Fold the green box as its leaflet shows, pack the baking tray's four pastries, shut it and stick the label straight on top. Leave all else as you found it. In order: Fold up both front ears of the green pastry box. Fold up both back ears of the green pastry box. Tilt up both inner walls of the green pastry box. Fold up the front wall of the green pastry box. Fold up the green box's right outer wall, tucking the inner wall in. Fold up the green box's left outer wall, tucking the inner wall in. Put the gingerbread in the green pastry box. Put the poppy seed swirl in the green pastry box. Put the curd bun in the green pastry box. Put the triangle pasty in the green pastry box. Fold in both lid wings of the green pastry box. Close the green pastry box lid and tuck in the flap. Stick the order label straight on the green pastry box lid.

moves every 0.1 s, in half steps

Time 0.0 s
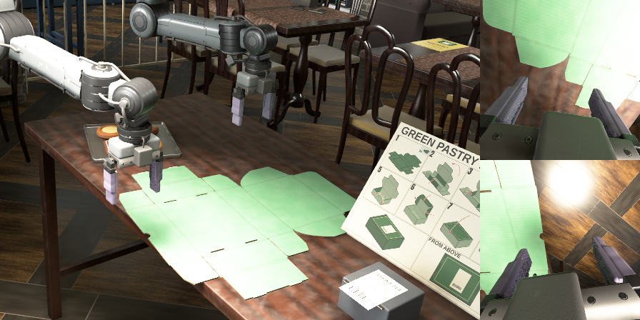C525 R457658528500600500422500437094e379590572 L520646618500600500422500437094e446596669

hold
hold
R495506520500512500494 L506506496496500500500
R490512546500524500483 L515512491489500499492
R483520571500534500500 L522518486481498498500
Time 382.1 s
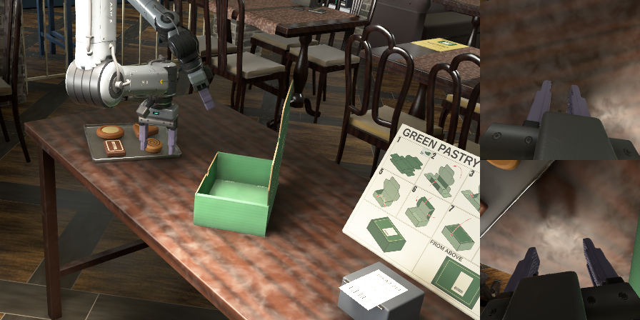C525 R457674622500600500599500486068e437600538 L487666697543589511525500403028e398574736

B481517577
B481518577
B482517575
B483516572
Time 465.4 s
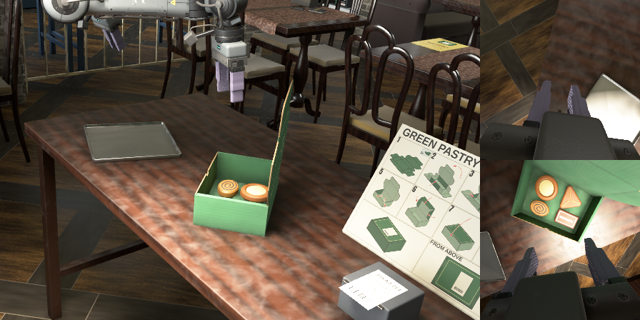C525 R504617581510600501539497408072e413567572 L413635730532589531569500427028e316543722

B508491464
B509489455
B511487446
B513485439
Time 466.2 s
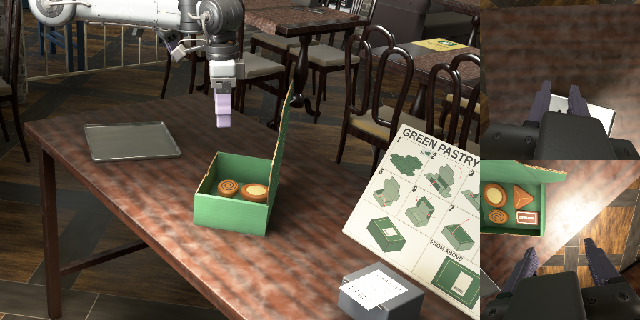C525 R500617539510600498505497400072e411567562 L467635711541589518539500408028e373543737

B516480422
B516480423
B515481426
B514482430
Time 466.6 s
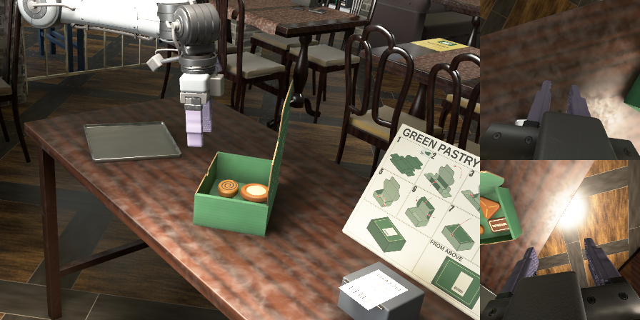C525 R489617513509600496481497402072e408567556 L497635687544589507516500401028e412543735

B513484435
B512485440
B511487447
B510489456
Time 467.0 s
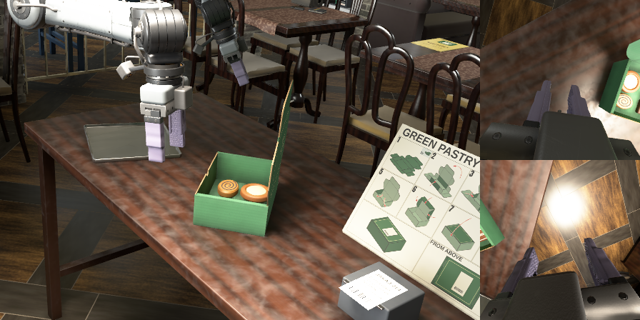C525 R475617494508600494463497407072e404567552 L517635664545589499497500400028e442543727

B508492465
B505494475
B503496485
hold
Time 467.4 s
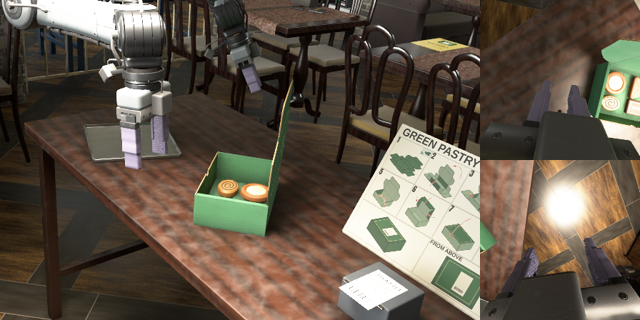C525 R469617487507600493455497411072e402567551 L524635652544589495489500401028e455543721

hold
hold
hold
hold
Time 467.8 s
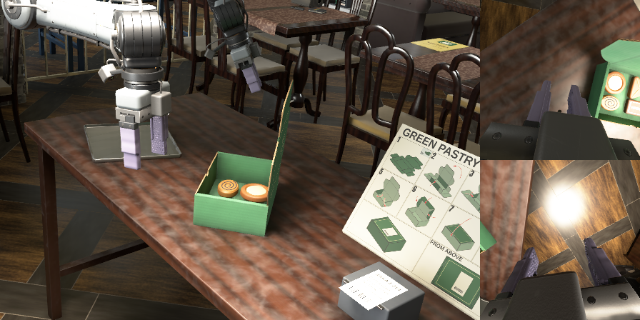C525 R469617487507600493455497411072e402567551 L524635653544589495489500401028e455543722

hold
R517500515500488500500 L506486492504512502500
R536500532499472502491 L512470483506524505500
R552500546499460502500 L522458477508534506500
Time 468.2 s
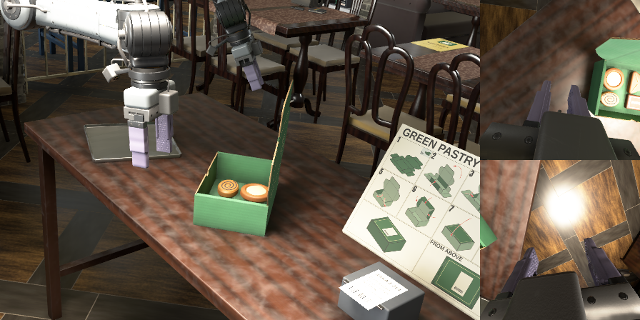C525 R473617491507600494465497406072e401567549 L525632651542590493480502402028e457543722

R559500554501450503486 L522456471509542509500
R562500557500446504500 L521466472511544509500
R561498554500446504480 L521480474513544510506
R557500553501448503500 L519494473513546510500
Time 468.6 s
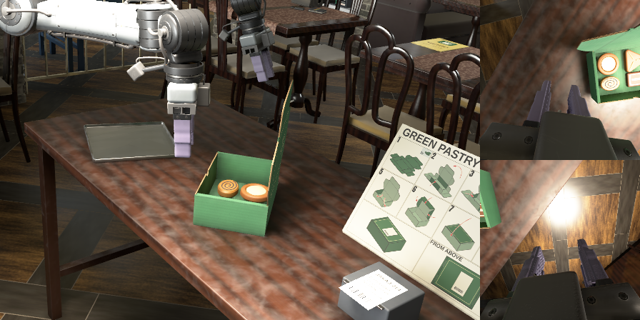C525 R486617503506600496504496400052e402568540 L530625645533594488448508415028e465544718

R559500554501448503495 L521498472511546509504
R559500554501446503500 L518500475511544509500
R558498551499446502495 L518502475511544509505
R557498553501446503500 L518502475511544509500
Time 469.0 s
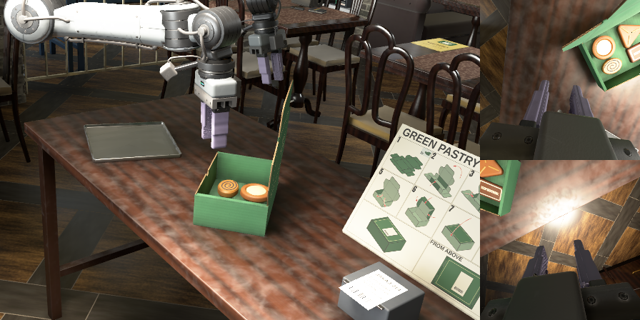C525 R499617514505600498544496410042e410569536 L534624639522597487422510439032e476545710

R557500553501446503492 L518500475511544509500
R557502553501446503500 L520500476513546510500
R556504550501448503500 L519500478513546510500
R558512551501448503500 L520504476512544508500
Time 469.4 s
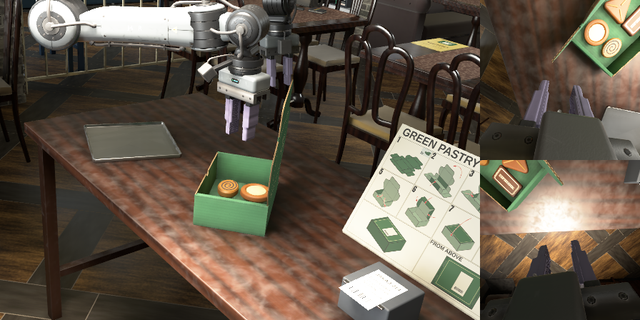C525 R512618526502600500577498436034e421571535 L538625634511599490405507471034e487545700

R558526555501448503500 L520508476512544508500
R557540553501450503500 L520516476511544509500
R556550550499454502500 L522524475511544509500
R545546541499464502500 L519524478510536507500
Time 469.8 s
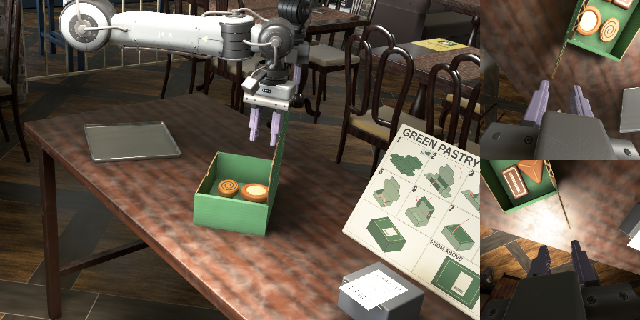C525 R525626538500600500596500470034e434571538 L543628628502600497400502505034e497543687

R530534527500476500500 L514518484506528505500
R515518516501488498500 L508512493503516503500
R504506506 L503504499502504501500
hold
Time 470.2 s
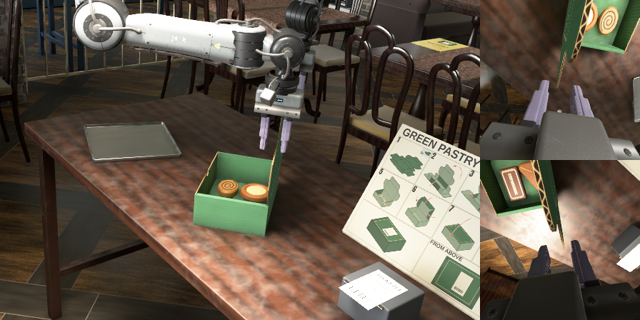C525 R529631542500600500598500482034e439570539 L545631626499600500402499519034e501542680

hold
hold
L500500500
R501508498501500503500 L501510498
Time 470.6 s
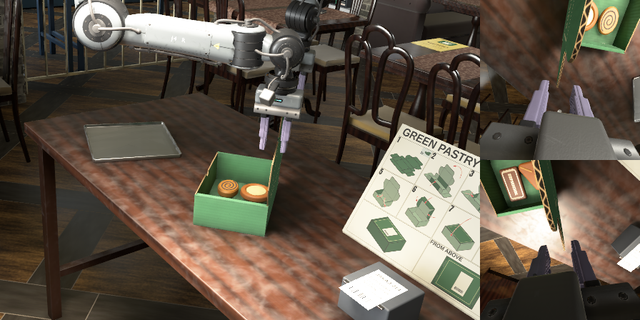C525 R529631541499600500598501482034e439570539 L545631626499600500402499518034e501542680

R504524495 L502526496501500503500
R506538496501498503496 L502538496501498503495
R504546495501498503500 L502542496501498503500
R503544497501500503495 L501544498
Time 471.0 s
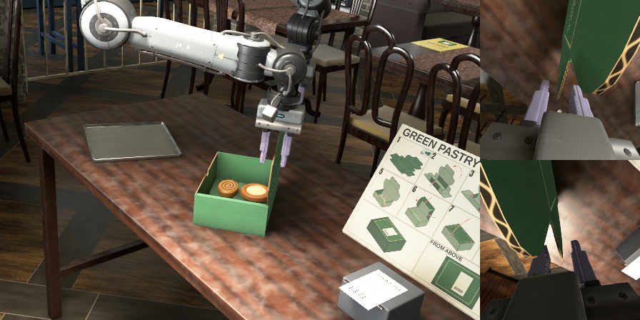C525 R530640541497600501598503482033e442569539 L545640625497600501402497518029e501543676

R501538498 L499538497
R498526499500500500495 L498526499500500500495
R497512501 L499512502
R502502501498500499495 L502502501498500499495
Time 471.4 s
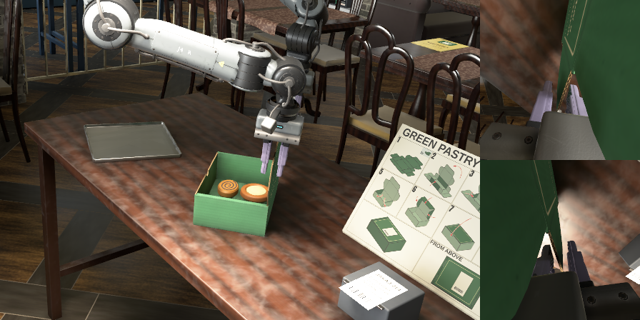C525 R530645540497600501598504482019e443569539 L545644625497600501402496518019e500544673

hold
R500498500500500500495 L498500499500500500495
hold
R500500500500500500496 L501500498500500500495
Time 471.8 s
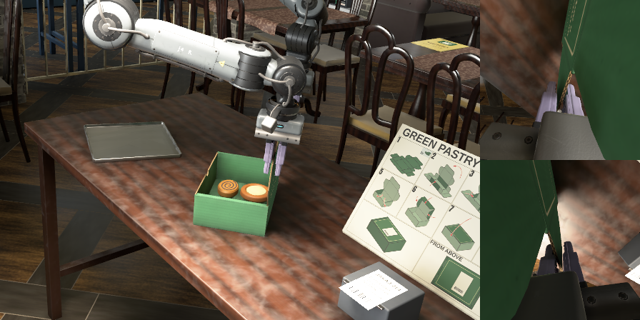C525 R530644540497600501598503482010e443569539 L545644625497600501402497518009e500544673

hold
R500500500500500500497 L500500500500500500497
hold
hold
hold
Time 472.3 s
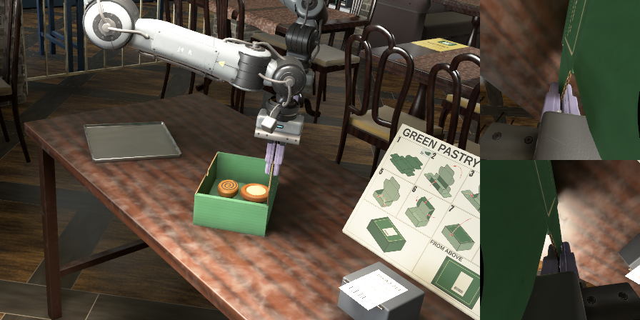C525 R530644541497600501598503482007e443569539 L545645625497600501402497518007e500544673

R501500498500500500497
hold
hold
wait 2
Re501500487
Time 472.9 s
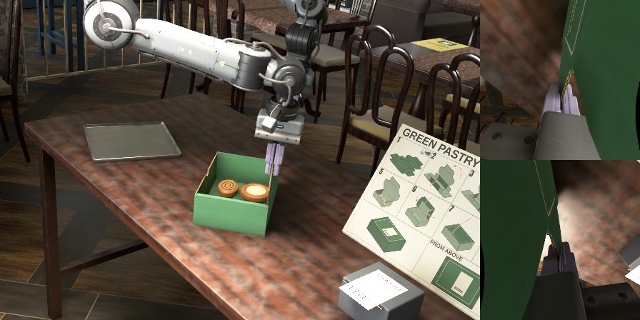C525 R530644541497600501598503482006e444569539 L545645625497600501402497517007e500544673

R498500499500504500500 L500498500500498500500
R491500500500516500500e493502492 L493498501500486500500
R485500504500530500500 L486498502500470500500
R479500508498542499500 L479500502501458498500
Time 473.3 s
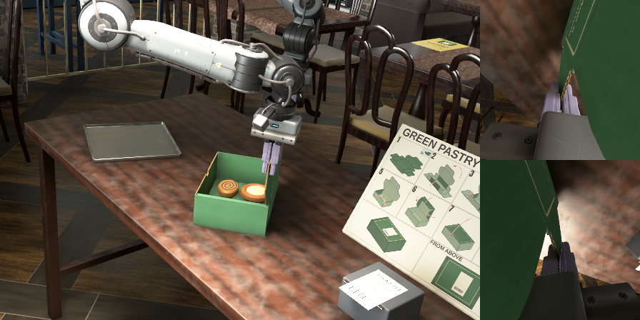C525 R528644541497600501594503466006e442570537 L543644625497600501400497502007e499546674

R477500512498550499500 L476500500501450498500
R476500513498552499500 L473500496501448498500
R477500516498552499500 L475498493501448498500
R479500517500552500500 L476500491501448498500
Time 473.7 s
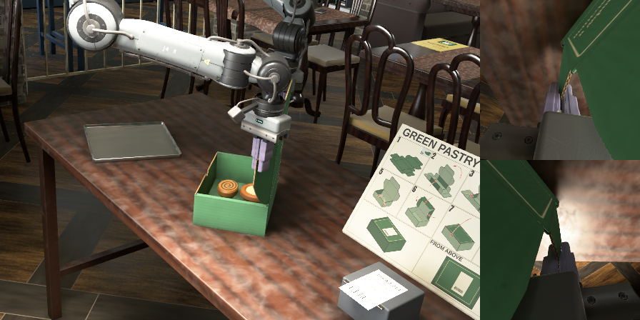C525 R523644544498600500574501432006e436571539 L537644624499600500407499463007e493550678

R480500519501552498500 L476500489501448498500e479516503
R481500522499552497500 L475500487501446498500
R483500523499552497500 L476502485499446497500
R485502524500552496500 L477502483499448497500
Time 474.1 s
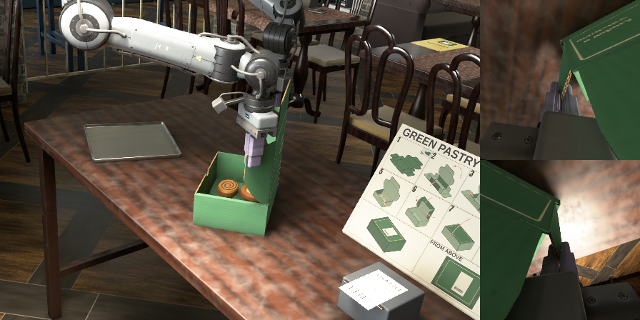C525 R519644549501600500541500409006e431571541 L532645622501600500430501429007e487554679

R487502525500552496500 L478502481497448497500
R491502524501552494500 L481502480498448495500
R491504524501552494500 L483502479498448495500
R493504525503552495500 L486504478495448496500
